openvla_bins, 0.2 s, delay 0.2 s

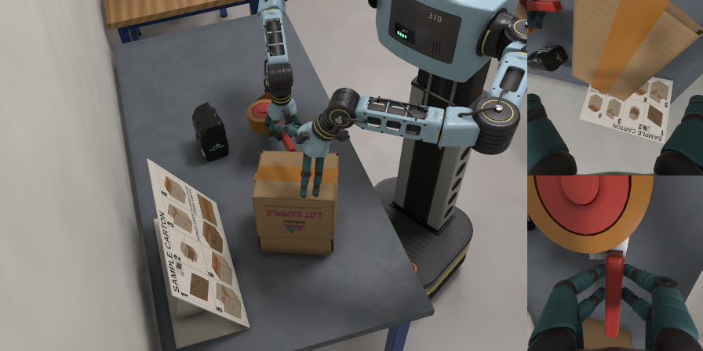R 60 -135 1809, 7 65 76, 93 -32 19, 15, tips 18 -17 131, 19 15 130, -19 13 130, -19 -18 130. L 72 -32 1419, -45 51 73, 30 86 -41, 112, tips 18 94 113, 19 -95 113, -19 -94 113, -19 95 113. Base. Camera 2192, -7 -63 -77

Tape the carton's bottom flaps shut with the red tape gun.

129 135 136 128 129 128 0 128 128 128 128 128 128 128 128 128 128 128 128 128 127 134 114 144 149 255 128 128 128 128 128 128 128 128 128 128 128 128 128 128 128
